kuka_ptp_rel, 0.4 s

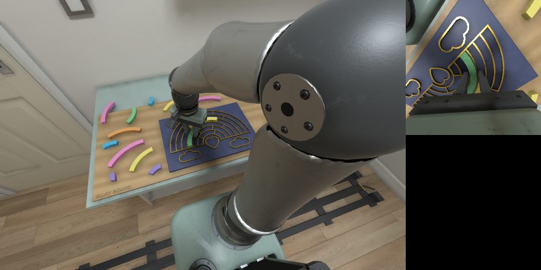R joints 24 -3 36 132 0 52 51, 352 64 842, -2 -3 -100, 63 77 -4, 23. Torso joints 333. Base. Head -17 55. Camera 1 129 1333, 55 -17 -82, -30 -96 0

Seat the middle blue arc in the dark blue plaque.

PTP_REL {A1 -0.34, A2 -0.24, A3 -0.24, A4 -4.43, A5 0.50, A6 5.16, A7 -1.21}
GRIP(37.8)
